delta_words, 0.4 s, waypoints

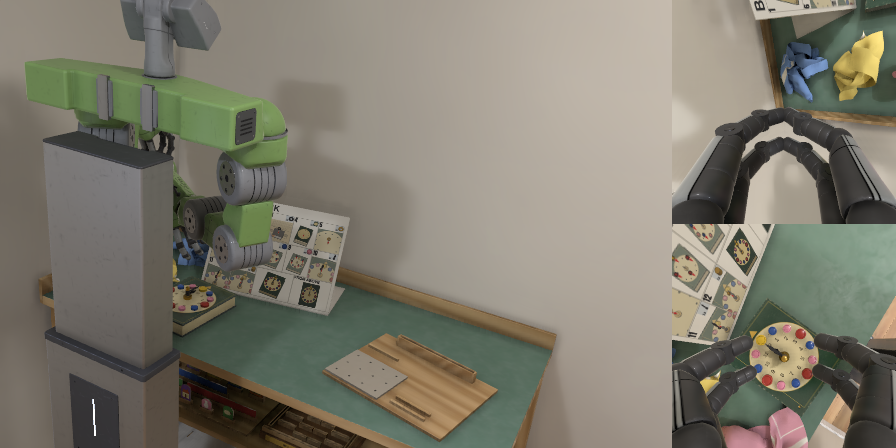R -317 819 1741, 41 91 3, 10 -1 -100, 60, tips 18 -38 139, 18 38 139, -18 38 139, -18 -38 139. L -472 627 2008, 24 85 46, -54 51 -67, 0, tips 19 4 146, 18 -5 145, -18 -5 146, -18 4 146. Base. Camera 1816, 4 37 93, 100 -9 0

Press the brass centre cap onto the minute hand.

done
